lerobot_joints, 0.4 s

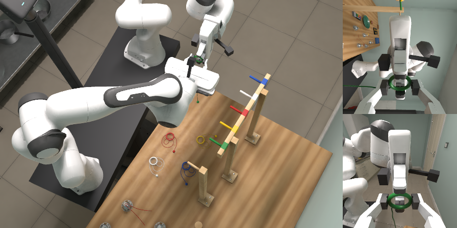R joints 47 -10 -2 125 114 50 -122, 422 138 1257, 0 100 0, 100 0 -3, 38. L joints 67 -56 -47 150 63 46 -195, 421 151 1256, 0 -100 0, 3 0 100, 38. Camera 710 -537 2485, -22 33 -92, 91 40 -7
{"right_j1.pos": 47.4, "right_j2.pos": -9.7, "right_j3.pos": -2.0, "right_j4.pos": 125.3, "right_j5.pos": 113.5, "right_j6.pos": 49.8, "right_j7.pos": -122.5, "right_grip.pos": 48, "left_j1.pos": 66.7, "left_j2.pos": -55.8, "left_j3.pos": -47.1, "left_j4.pos": 150.1, "left_j5.pos": 63.2, "left_j6.pos": 46.4, "left_j7.pos": -194.6, "left_grip.pos": 48}

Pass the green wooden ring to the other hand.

{"right_j1.pos": 47.4, "right_j2.pos": -9.6, "right_j3.pos": -2.0, "right_j4.pos": 125.2, "right_j5.pos": 113.5, "right_j6.pos": 49.8, "right_j7.pos": -122.5, "right_grip.pos": 0, "left_j1.pos": 66.6, "left_j2.pos": -55.9, "left_j3.pos": -47.0, "left_j4.pos": 150.2, "left_j5.pos": 63.2, "left_j6.pos": 46.4, "left_j7.pos": -194.6, "left_grip.pos": 98}
